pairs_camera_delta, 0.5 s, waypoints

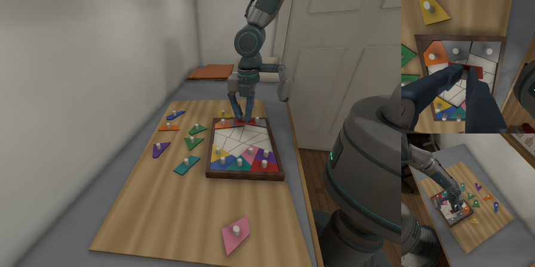R 159 -57 645, 10 79 60, 92 16 -37, 12. Base. Camera 428, -8 -80 -59

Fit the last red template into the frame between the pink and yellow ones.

position x=-30 y=+54 z=-69 rotation rx=-4.9 ry=-35.5 rz=-27.2 grip=-4 | base forward=+0 left=+0 turn_left=+0.0
